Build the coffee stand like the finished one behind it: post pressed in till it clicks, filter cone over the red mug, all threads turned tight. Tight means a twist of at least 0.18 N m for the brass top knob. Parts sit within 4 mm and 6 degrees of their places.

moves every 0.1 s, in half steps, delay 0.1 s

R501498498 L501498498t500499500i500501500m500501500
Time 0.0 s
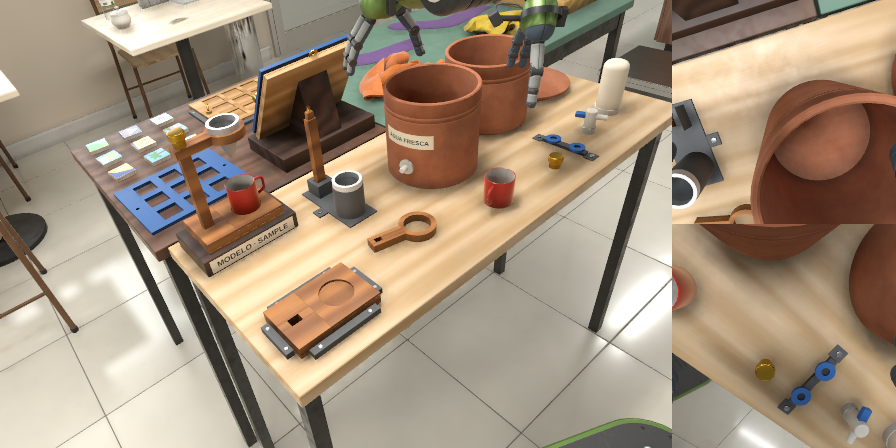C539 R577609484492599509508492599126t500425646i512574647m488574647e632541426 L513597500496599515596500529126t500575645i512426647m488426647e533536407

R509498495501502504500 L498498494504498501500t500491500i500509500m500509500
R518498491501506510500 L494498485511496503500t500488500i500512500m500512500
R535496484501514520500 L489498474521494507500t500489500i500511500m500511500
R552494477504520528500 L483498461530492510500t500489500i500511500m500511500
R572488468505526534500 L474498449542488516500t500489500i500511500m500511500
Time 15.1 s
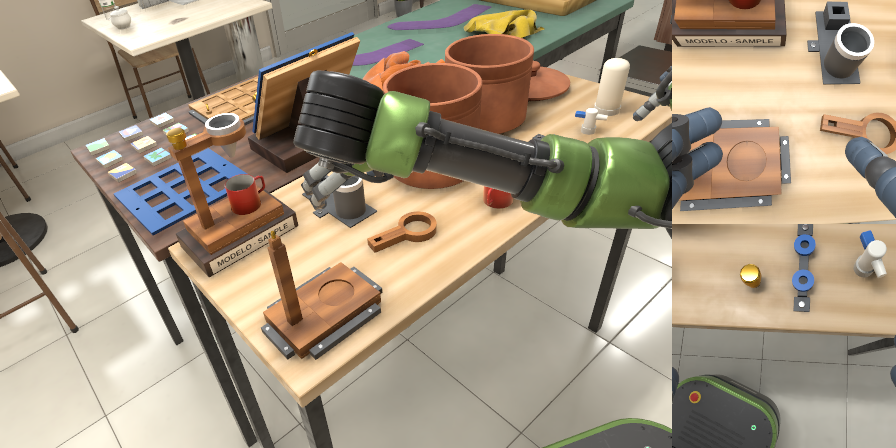C539 R628613461464587534569500573126t500425646i512574647m488574647e664575369 L494602404471580552586499550075t500547645i512455647m488455647e577574347

L580554586492530494500
L584556581495528495500
L589556575495528495500
L594556570497526497500
L599554566497524497500
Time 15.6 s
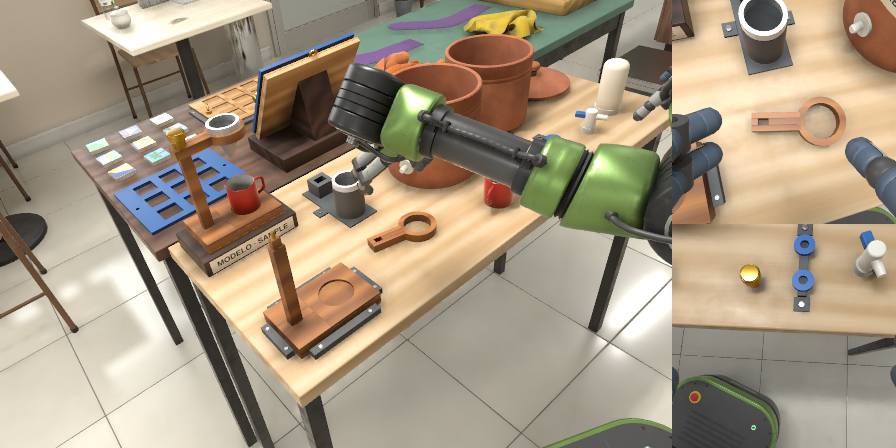C539 R628613461464587534569500573126t500425646i512574647m488574647e664575369 L512613423486585551595498531075t500547645i512455647m488455647e574574340

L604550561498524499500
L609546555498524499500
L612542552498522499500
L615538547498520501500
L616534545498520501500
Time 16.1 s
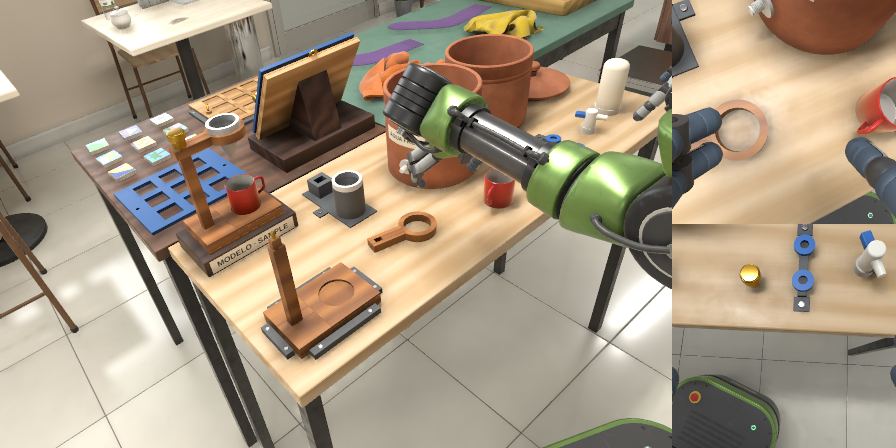C539 R628613461464587534569500573126t500425646i512574647m488574647e664575369 L532623435494586550599498516075t500547645i512455647m488455647e570574335

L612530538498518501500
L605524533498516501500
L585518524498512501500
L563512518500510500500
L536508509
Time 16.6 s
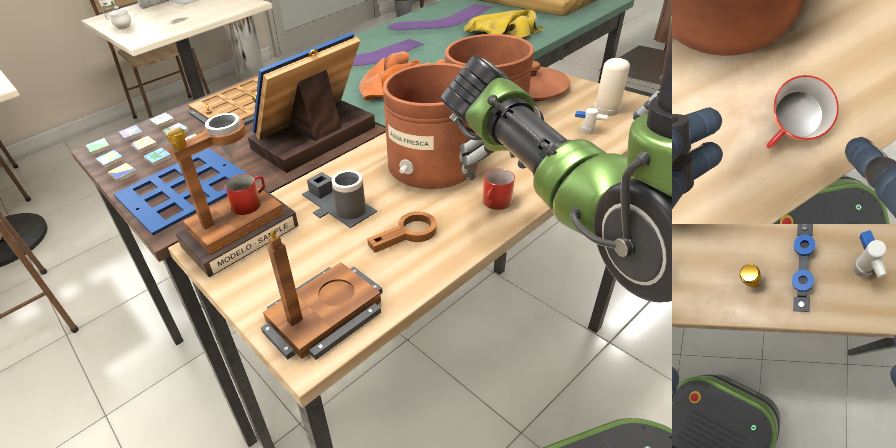C539 R628613461464587534569500573126t500425646i512574647m488574647e664575369 L557629444499588548600500503075t500547645i512455647m488455647e563574333

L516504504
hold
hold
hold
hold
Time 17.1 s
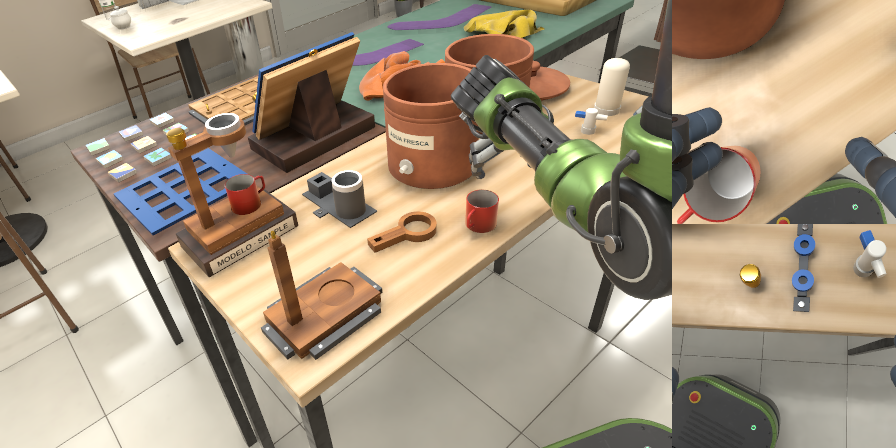C539 R628613461464587534569500573126t500425646i512574647m488574647e664575369 L561629445500587549600500501075t500547645i512455647m488455647e562574334

hold
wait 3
L486496481494504500500
L470492465488510501500
L450490445482516501500
L440492433476520503500
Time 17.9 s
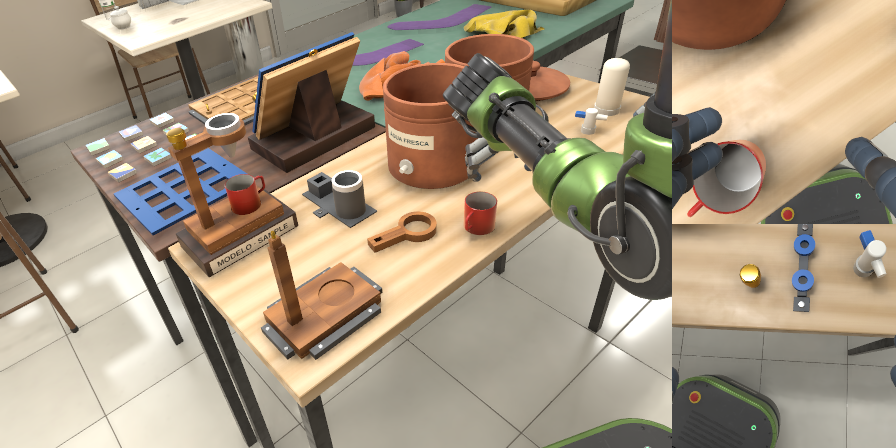C539 R628613461464587534569500573126t500425646i512574647m488574647e664575369 L557629441502589545600500497075t500547645i512455647m488455647e562574334

L444494439474518503500
L458496451478514502500
L475496470486508502500
hold
L496498495496502501500
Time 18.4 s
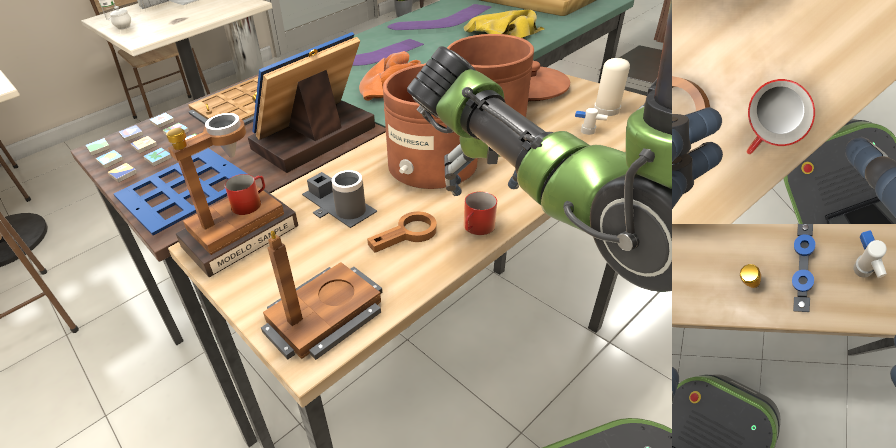C539 R628613461464587534569500573126t500425646i512574647m488574647e664575369 L548628430505595531599500486075t500547645i512455647m488455647e564575337

hold
hold
L503518503500498500500t500496500i500504500m500504500
L505534509502496501500t500497500i500502500m500502500
L504548513502494501500t500492500i500506500m500506500
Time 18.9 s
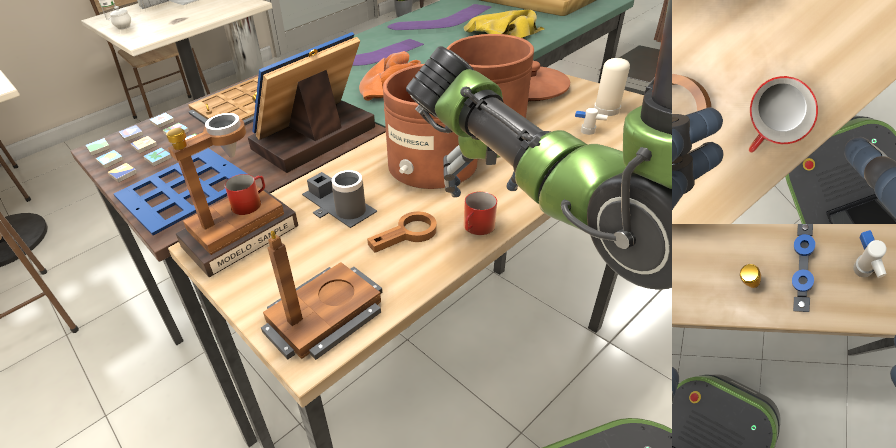C539 R628613461464587534569500573126t500425646i512574647m488574647e664575369 L548630431504595530599500486072t500545645i512456647m488456647e564575338

L504552515t500498500i500501500m500501500
L504550515t500493500i500506500m500506500
L504544513t500501500i500501500m500501500
L501538510
L500530508i500498500m500498500
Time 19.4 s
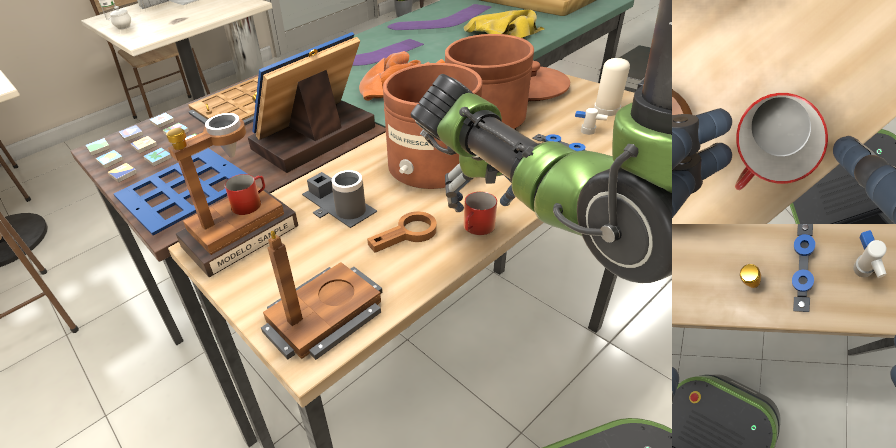C539 R628613461464587534569500573126t500425646i512574647m488574647e664575369 L548640435503595531599500489062t500540645i512460647m488461647e562575340

L501520504
Li500499500m500499500
hold
Lt500496500i500504500m500504500
Lt500488500i500512500m500512500
Lt500496500i500503500m500503500
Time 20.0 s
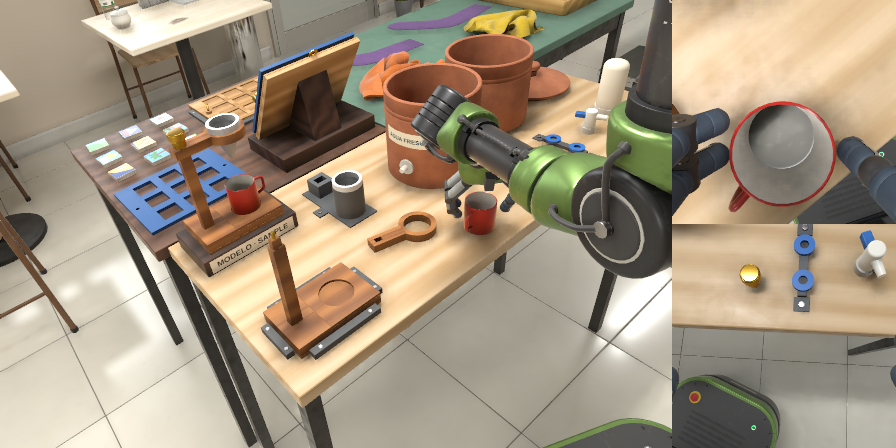C539 R628613461464587534569500573126t500425646i512574647m488574647e664575369 L548644436503595531599500489065t500541645i512460647m488460647e562575342

Lt500498500i500502500m500502500
Lt500499500i500502500m500501500
Lt500493499i500506499m500506499
Lt500488498i500509499m500509499
Lt500499500i500501500m500501500
Lt500496499i500504499m500504499
Lt500491498i500508499m500508499
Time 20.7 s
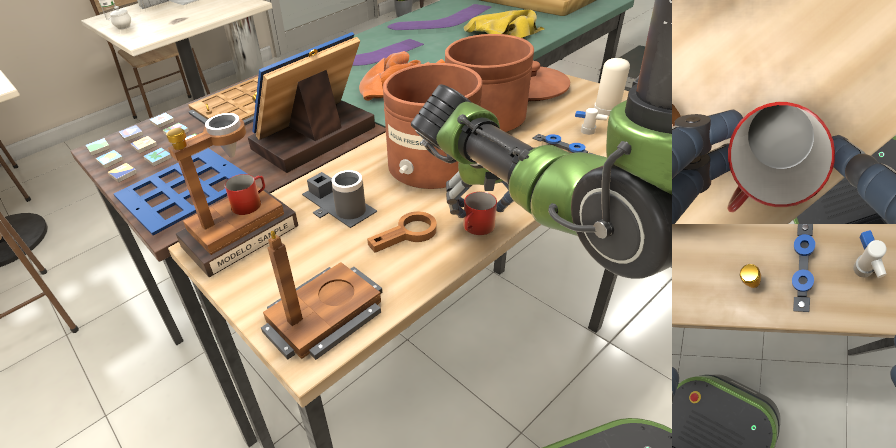C539 R628613461464587534569500573126t500425646i512574647m488574647e664575369 L548644435503595531599500489049t500533645i512468646m488467647e562575342

Lt500486497i500510498m500511498
hold
Li500510498m500511498
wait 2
L499484498499506504500
L499472496498516509500
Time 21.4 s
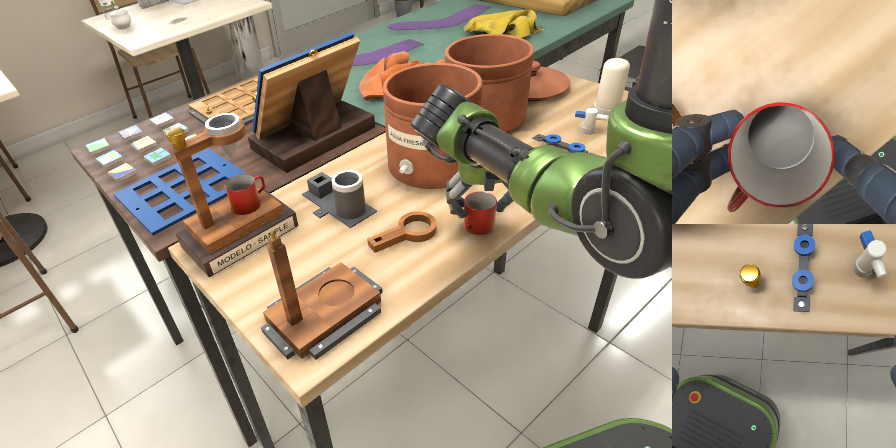C539 R628613461464587534569500573126t500425646i512574647m488574647e664575369 L548644435503595531599500489048t500532645i512468646m488467646e562575342

L496464493497534519500
L492464486497550528500
L485470475499562534500
L478476465501568535500
L469484455505570534500
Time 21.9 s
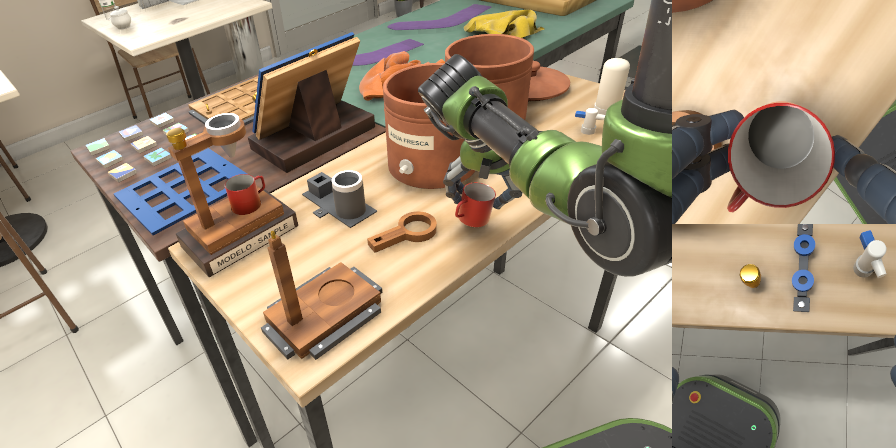C539 R628613462464587534569500573126t500425646i512574647m488574647e664575369 L546637433496595530589517458048t500532645i512468646m488467646e561575342

L461490449508572531500
L455496442509574526500
L451500441510574522500
L447502442509572516500
L445502444507570511500
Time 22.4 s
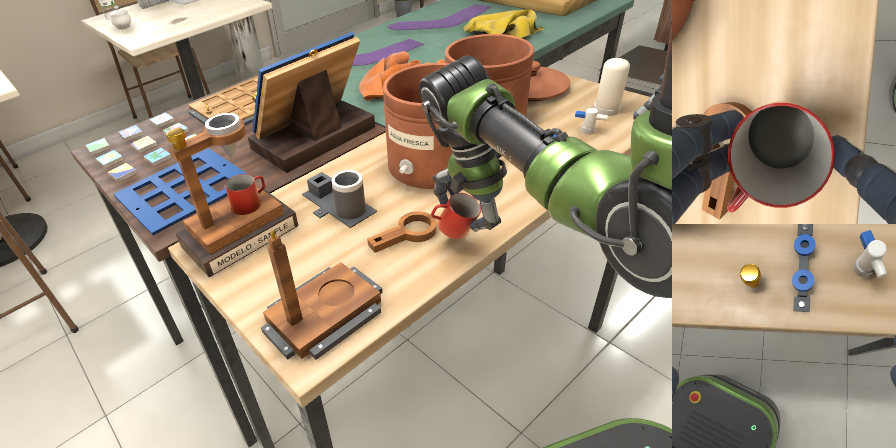C539 R628613461464587534569500573126t500425646i512574647m488574647e664575369 L537636422496591540548537421048t500532645i512468646m488467646e564574335

L444500449504568507500
L443498451501568504500
L442496454497570503500
L438494457494574502500
L436490462490576501500
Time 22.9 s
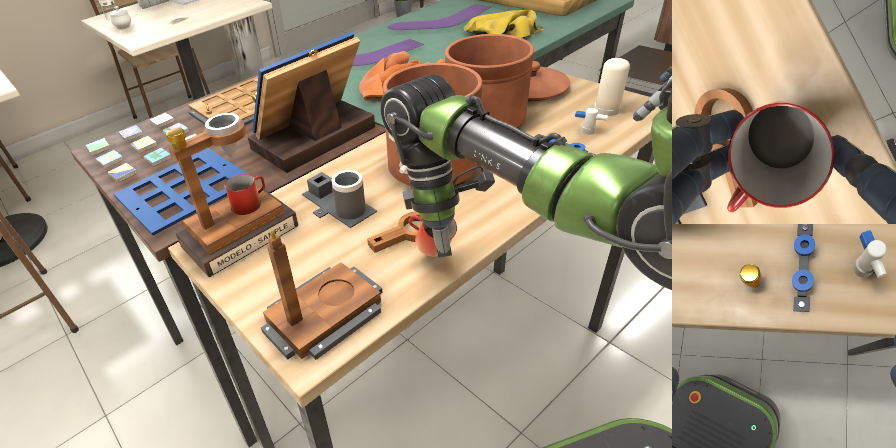C539 R628613461464587534569500573126t500425646i512574647m488574647e664575369 L525635411514591540500540408048t500532645i512468646m488467646e569574336

L435486466485578500500
L436484470480578503500
L437482474479578506500
L438482480477578508500
L441482483477578508500
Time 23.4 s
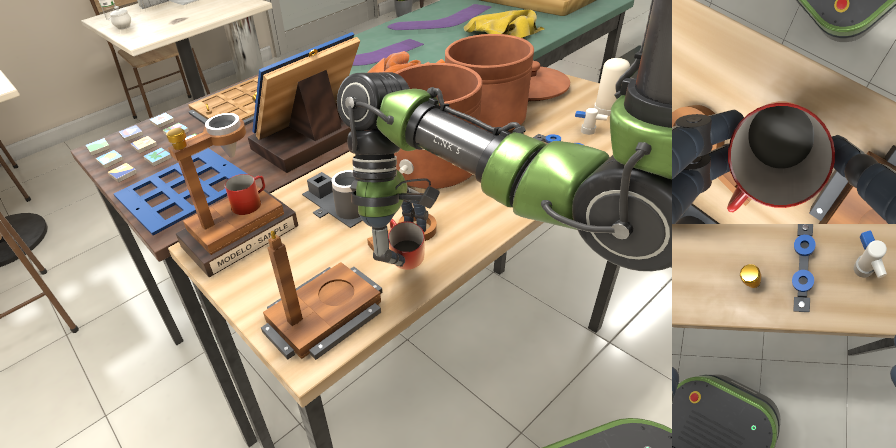C539 R628613461464587534569500573126t500425646i512574647m488574647e664575369 L511633404530594514448529420048t500532645i512468646m488467646e563575345

L444484486477578513500
L445486488479576514500
L445490488481576515500
L445494490483578515500
L445502490486580516500
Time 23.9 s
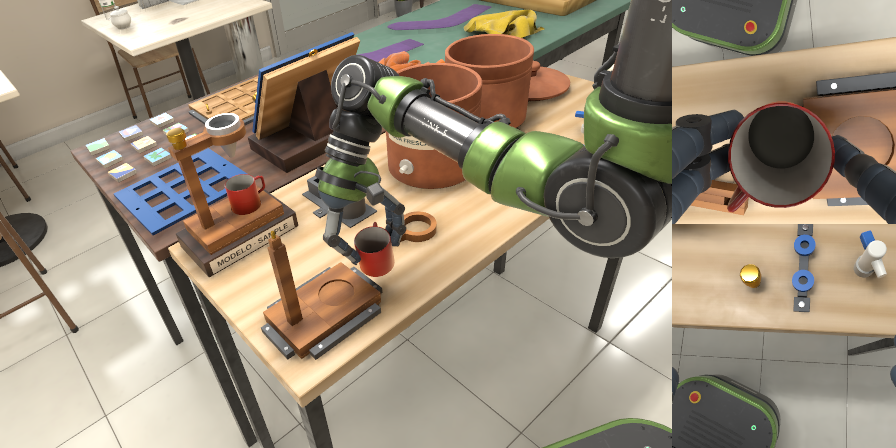C539 R628613461464587534569500573126t500425646i512574647m488574647e664575369 L498630400520597483409512460048t500532645i512468646m488467646e558576350

L447508488489578513500
L449516487493576512500
L451520487496570509500
L461518488498556507500
L472514489499540504500
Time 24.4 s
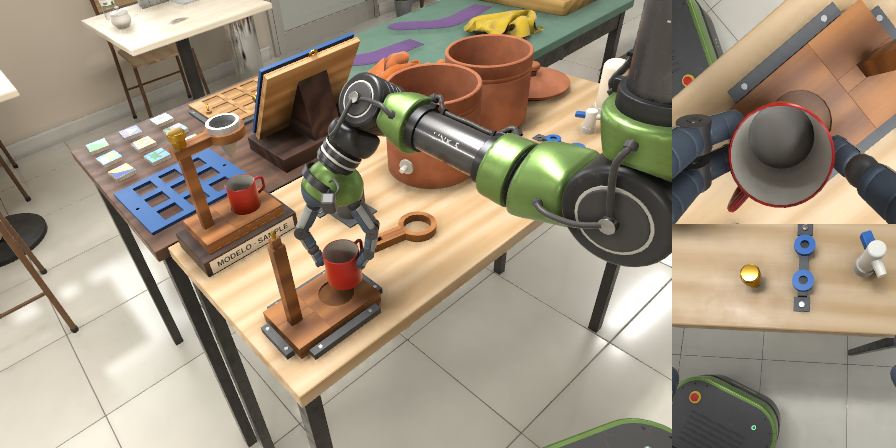C539 R628613461464587534569500573126t500425646i512574647m488574647e664575369 L485633398498596471401503516048t500532645i512468646m488467646e561576347

L486508494499524502500
hold
hold
hold
hold
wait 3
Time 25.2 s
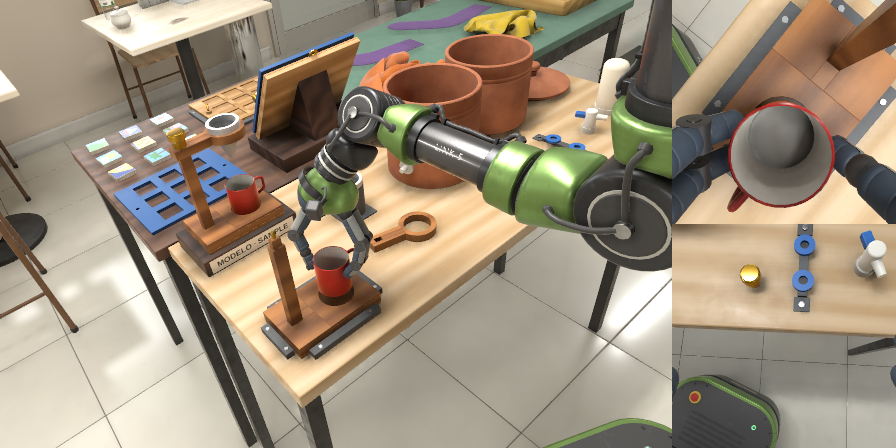C539 R628613461464587534569500573126t500425646i512574647m488574647e664575369 L483634397492595471404501530048t500532645i512468646m488467646e563575345

hold
L501500496502498499500
L500504492
L500512492
L502518493
L501520498
L501520498t500490498i500508498m500509498
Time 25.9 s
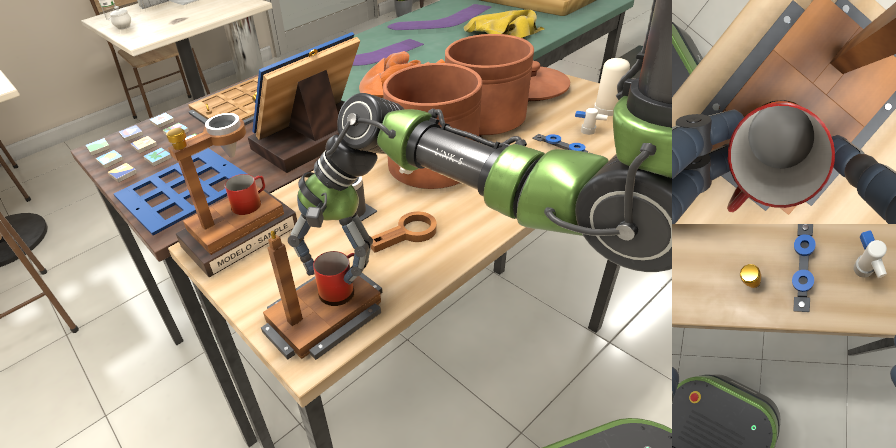C539 R628613461464587534569500573126t500425646i512574647m488574647e664575369 L482637396493596471404502529048t500532645i512468646m488467646e563575345

Lt500497500i500503500m500503500
Lt500501500i500499500m500499500
Lt500502500i500498500m500498500
Lt500503500i500497500m500497500
Lt500504500i500496500m500496500
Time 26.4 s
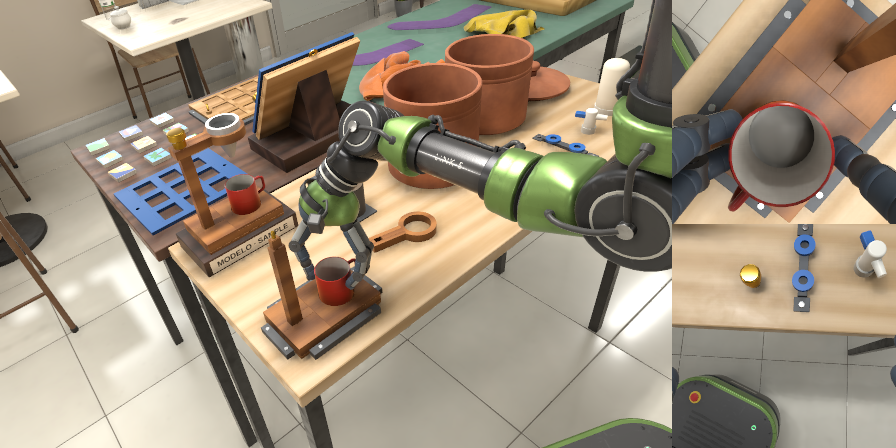C539 R628613461464587534569500573126t500425646i512574647m488574647e664575369 L482639396493596472404501529052t500535645i512467647m488465647e563575345

L502500499t500507500i500493500m500494500
hold
hold
hold
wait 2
L501480504
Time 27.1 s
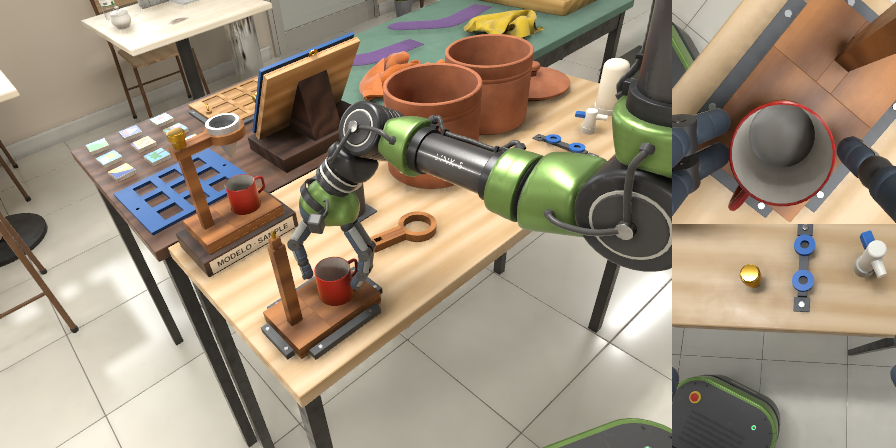C539 R628613461464587534569500573126t500425646i512574647m488574647e664575369 L483639396493596472404501529065t500542645i512460647m488459647e563575345

L505464509
L509450518498492501500
L513448525494484500500t500504500i500496500m500496500
L524456543490474501500t500513500i500487500m500488500
L537470560490466501500t500513500i500487500m500488500
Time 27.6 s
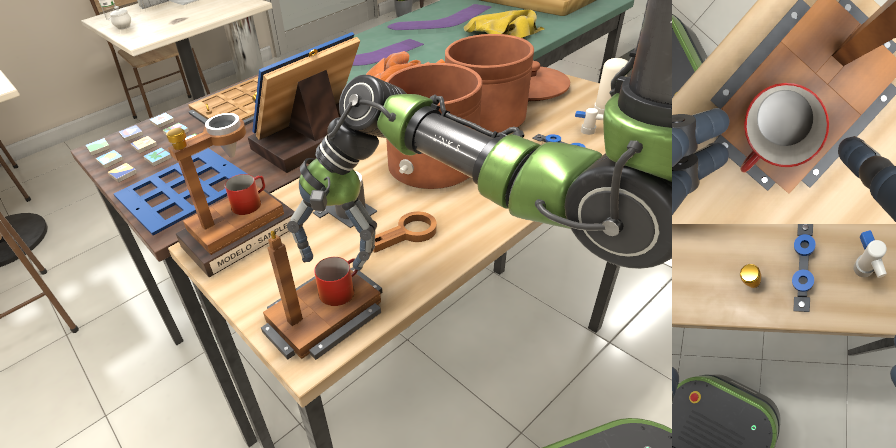C539 R628613461464587534569500573126t500425646i512574647m488574647e664575369 L484631400494595469403502523069t500544645i512458647m488457647e561576347

L550492577492458502500m500491500
L558510590494450502500
L559526596502446501500
L559534596509444504500
L559538585518446505500
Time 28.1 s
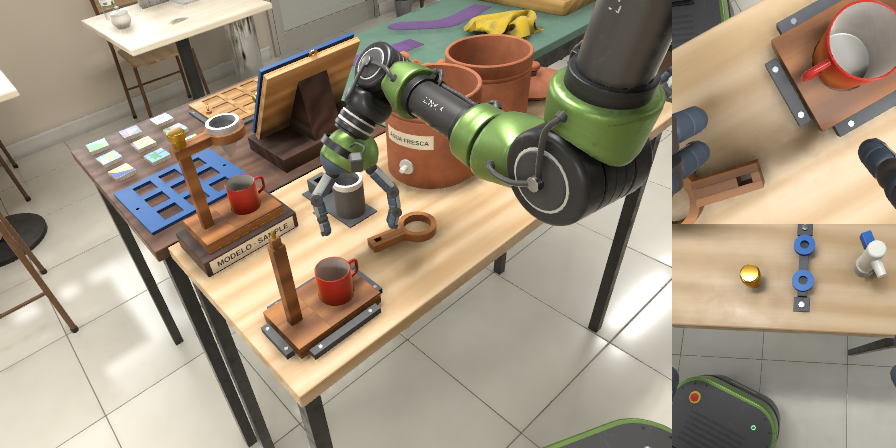C539 R628613461464587534569500573126t500425646i512574647m488574647e664575369 L494631416503594465400501493091t500555645i512446647m488447647e552575361

L556534576521450507500
L545528558521460507500
L533518543516472504500
L519510524511484503500
hold
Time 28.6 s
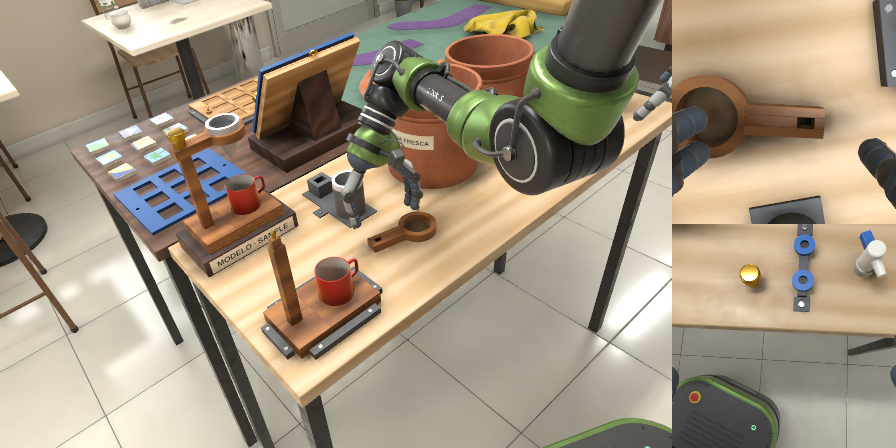C539 R628613461464587534569500573126t500425646i512574647m488574647e664575369 L506639433509598480409500459092t500555645i512446647m488447647e549573371

hold
hold
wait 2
L502500493505500503500t500499500i500501500
L504502491512500505500m500501500
L505508486521500509500
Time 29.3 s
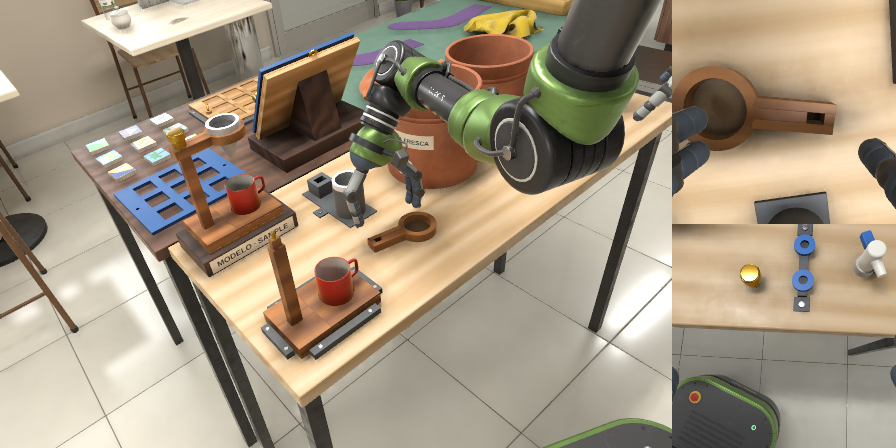C539 R628613461464587534569500573126t500425646i512574647m488574647e664575369 L506639433508598483410500457092t500555645i512446647m488447647e550573371

L506514484524500512500
L506526484522500511500
L505538488517500508500
L502544493
L501542496505500503500
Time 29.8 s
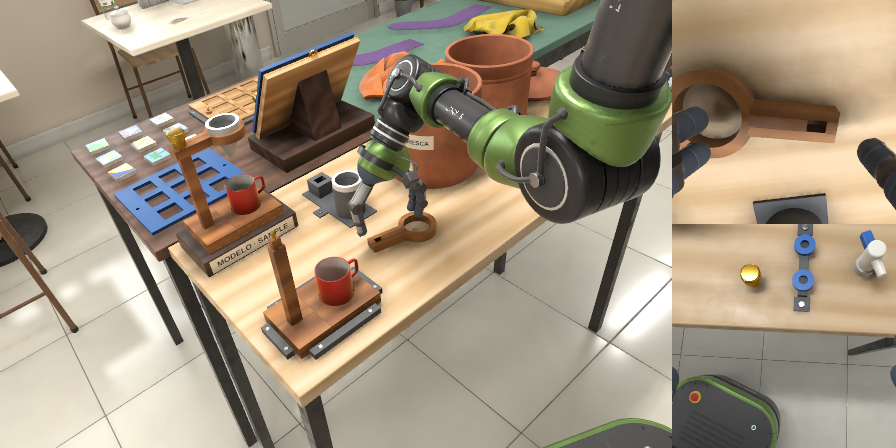C539 R628613461464587534569500573126t500425646i512574647m488574647e664575369 L507642431502600496410500457090t500554645i512447647m488447647e554575361

L499536498
L499530498
L501518498
L501508498
hold
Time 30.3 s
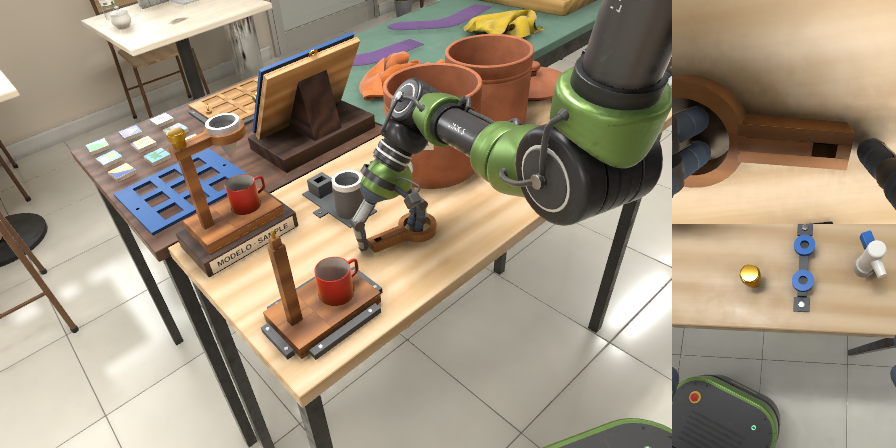C539 R628613461464587534569500573126t500425646i512574647m488574647e664575369 L507651431500600499410500457090t500554645i512447647m488447647e554575361

Lt500495500i500504500m500504500
Lt500487500i500512500m500512500
Li500512500
Lt500499500i500501500m500500499
Lt500496500i500503500m500502500
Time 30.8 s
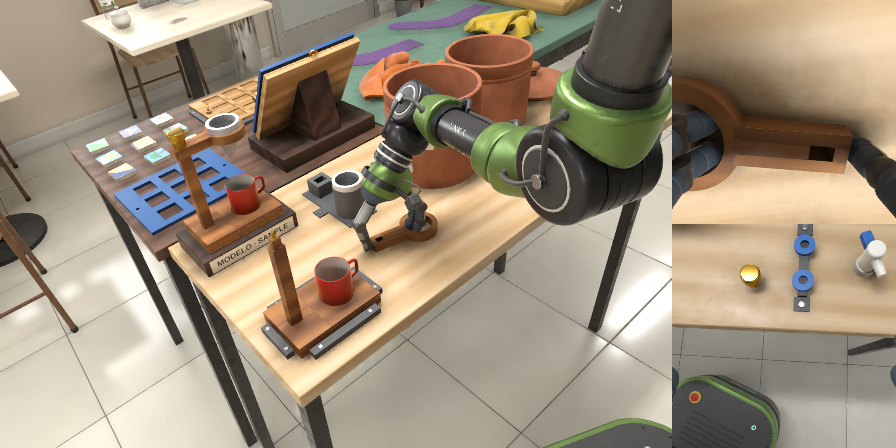C539 R628613461464587534569500573126t500425646i512574647m488574647e664575369 L507652431500600499410500457073t500546645i512455647m488455647e554575361

Lt500488499i500508500m500508500
Lt500482498i500513499m500513499
Li500513499m500513499
Lt500482498i500516499m500515499
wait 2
L499478498495500497500
L495456495488498493500
